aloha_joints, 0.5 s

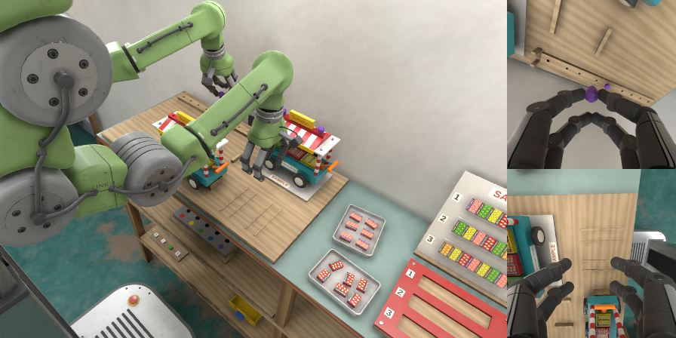R joints 4 -28 84 53 126 141 -60, 463 -221 168, 0 1 -100, -100 -3 0, 51, tips 19 -33 146, 18 33 147, -18 34 147, -18 -33 147. L joints -20 2 69 36 23 -113 -10, 613 74 199, 32 15 -94, -44 90 0, 13, tips 18 14 146, 18 -15 146, -18 -5 146, -18 7 146. Torso joints 800. Base. Camera -24 -585 732, 56 46 -69, 66 -75 4
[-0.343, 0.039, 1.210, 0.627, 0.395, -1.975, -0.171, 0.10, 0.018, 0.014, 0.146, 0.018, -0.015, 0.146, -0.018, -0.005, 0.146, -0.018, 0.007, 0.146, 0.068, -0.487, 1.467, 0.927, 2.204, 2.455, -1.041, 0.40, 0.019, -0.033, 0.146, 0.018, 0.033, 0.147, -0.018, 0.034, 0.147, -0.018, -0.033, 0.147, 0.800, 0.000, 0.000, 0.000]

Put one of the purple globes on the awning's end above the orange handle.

[-0.437, -0.328, 1.488, 0.901, 0.664, -2.135, -0.655, 0.00, 0.018, 0.007, 0.143, 0.018, -0.004, 0.142, -0.018, 0.007, 0.140, -0.018, -0.004, 0.141, 0.068, -0.484, 1.464, 0.927, 2.205, 2.453, -1.039, 0.40, 0.019, -0.033, 0.146, 0.018, 0.033, 0.147, -0.018, 0.033, 0.147, -0.018, -0.033, 0.147, 0.800, 0.000, 0.000, 0.000]
